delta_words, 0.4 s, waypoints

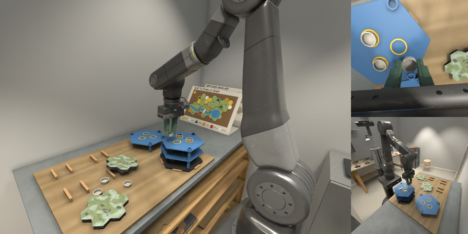R -9 296 666, -1 100 0, -75 -1 -66, 27. Base. Camera 458, 2 32 95, 100 -5 0

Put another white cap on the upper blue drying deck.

R right 33 down 22 near 5 tipaway 0 close 2 B500500500
